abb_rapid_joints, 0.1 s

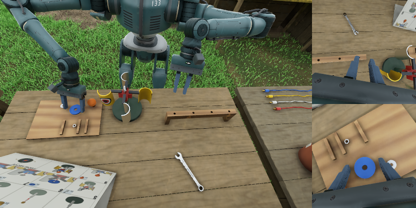R joints 99 56 -123 113 -125 55 77, 502 -270 829, 47 -4 -88, -9 -100 0, 74. L joints 112 55 -96 121 -100 79 62, 477 197 1035, 50 -4 -87, -9 -100 0, 26. Torso joints 346. Base. Camera 833 96 1462, -55 3 -84, -9 99 10
T_ROB_R: MoveAbsJ [99.4,56.0,-122.6,112.6,-125.0,54.7,77.0], vmax, fine, tool0;
T_ROB_R: g_MoveTo 73.8;
T_ROB_L: MoveAbsJ [111.8,54.8,-96.4,120.5,-99.7,79.0,62.1], vmax, fine, tool0;
T_ROB_L: g_MoveTo 25.7;
Set_torso [345.6];
Set_base [0.0,0.0,0.0];

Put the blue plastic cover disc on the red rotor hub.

T_ROB_R: MoveAbsJ [98.5,55.5,-122.7,112.0,-125.6,54.4,77.2], vmax, fine, tool0;
